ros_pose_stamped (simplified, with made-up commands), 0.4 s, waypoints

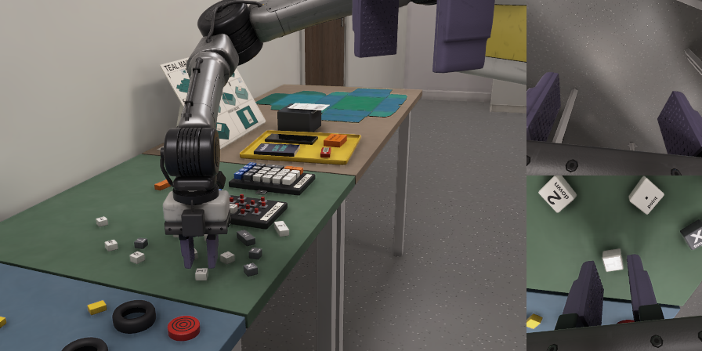R 484 -203 799, 0 0 -100, -91 42 0, 26. L 402 200 1155, 0 0 -100, 0 -100 0, 94. Camera 677 563 1207, -35 -88 -33, -92 38 -4
right_pose: {position: {x: 0.4841, y: -0.2029, z: 0.7994}, orientation: {x: -0.537, y: 0.844, z: -0.001, w: 0.001}}
right_gripper: {position: 0.0262}
left_pose: {position: {x: 0.4018, y: 0.1998, z: 1.1549}, orientation: {x: -1.000, y: 0.000, z: 0.000, w: 0.000}}
left_gripper: {position: 0.0940}

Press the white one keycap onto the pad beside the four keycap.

right_pose: {position: {x: 0.4838, y: -0.2038, z: 0.7901}, orientation: {x: -0.538, y: 0.843, z: -0.001, w: 0.002}}
left_pose: {position: {x: 0.4017, y: 0.1994, z: 1.1545}, orientation: {x: -1.000, y: 0.000, z: 0.000, w: 0.000}}
